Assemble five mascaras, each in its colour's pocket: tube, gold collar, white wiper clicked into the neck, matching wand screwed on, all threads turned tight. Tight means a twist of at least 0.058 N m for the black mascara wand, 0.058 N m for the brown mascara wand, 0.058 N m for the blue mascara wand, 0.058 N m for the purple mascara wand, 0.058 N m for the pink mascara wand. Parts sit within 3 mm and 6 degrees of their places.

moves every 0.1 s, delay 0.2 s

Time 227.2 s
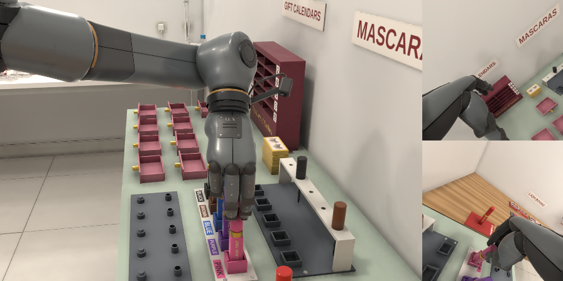C524 R512589386499600500496500400010t516534623i525560624m506561624r486543556e440520360 L496518510501600500401501488096t517513622i529394623m506393625r482393621e426507579

R499499500i500501500m500501500
R500499500500499500500t500499500i500502500m500502500
R500499500500490500500t500499500i500503500m500503500
R500499500500479500500t500498500i500503500m500503500
R499500500500466500500
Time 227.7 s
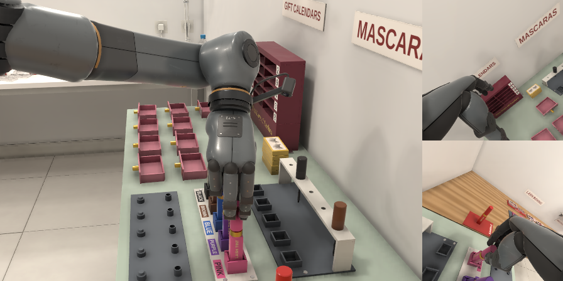C524 R512588386499600500495500400014t516531623i525562624m506563625r486543556e439519360 L496518510501600500401501488096t517513622i529394623m506393625r482393621e426507579

R499500500501455500500t500498500i500502500r500498504e475477477
R498500500501450500500m500501500r500497506
R498500501501449500500t501499500r500498507
R499500501501448500500r500499506
R499499500501448500500r500500504
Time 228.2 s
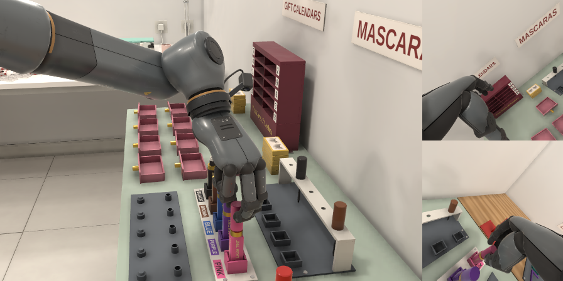C524 R512589386498600500564501423020t516529623i525565624m506565625r487540561e426509349 L496518510501600500401501488096t517513622i529394623m506393625r482393621e426507579

R499500500501448500500t500499500r500500503
R499500500501451500500
R500499499502460499500e491483498
R500499499502469499500
R500499499501473500500e505485504
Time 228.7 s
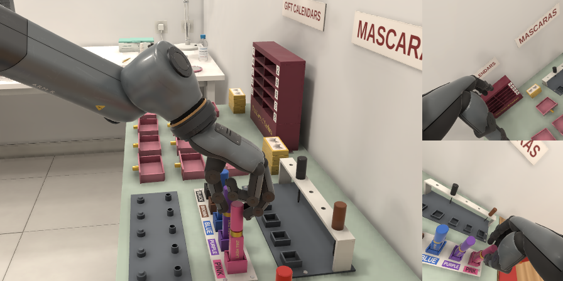C524 R511589386498600499600502506021t517528623i525565624m506566625r487540566e416499345 L496518510501600500401501488096t517513622i529394623m506393625r482393621e426507579

R500500499501475500500
R502499499500476499500
R500501499500476500500
R499500500499477500500
R499499501500477500500
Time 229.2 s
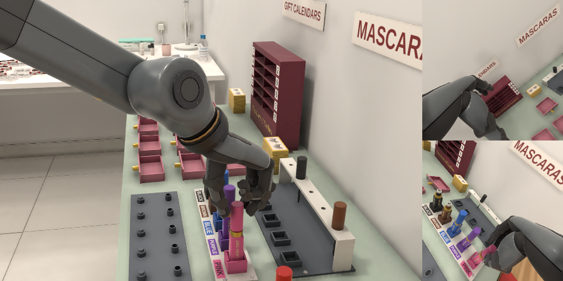C524 R511589386499600500585501553021t517528623i525565624m506566625r487540566e419494347 L496518510501600500401501488096t517513622i529394623m506393625r482393621e426507579

R499500500500472501500
R499500501500464501500
R500500501500458500500
R500500500500454500500e530520515
R500500499500450501500
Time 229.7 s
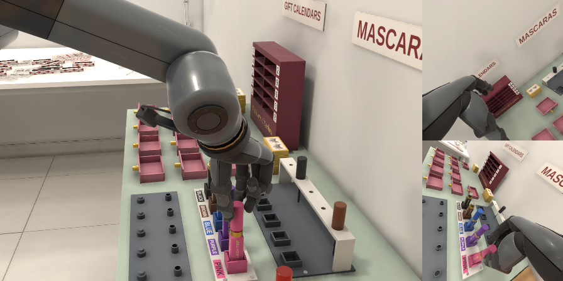C524 R511589386499600500545501589021t517528623i525565624m506566625r487540566e427500350 L496518510501600500401501488096t517513622i529394623m506393625r482393621e426507579

R500500500500448501500
R500501500500448501500
R500501499499448500500e536514535
R500500499499448500500
R501499499499448500500
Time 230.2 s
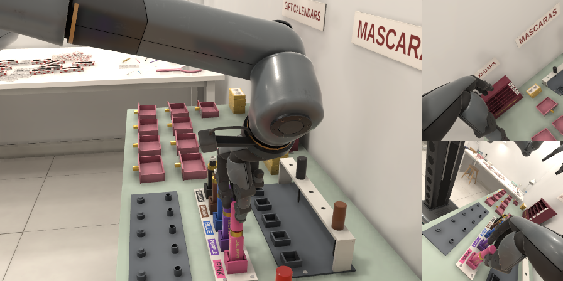C524 R511589386499600501455499589021t517528623i525565624m506566625r487540566e445511364 L496518510501600500401501488096t517513622i529394623m506393625r482393621e426507579

R501500499499448500500
R501500499498448500500e514500521
R500500499498450500500
R500499500498456500500
R500500500499465500500
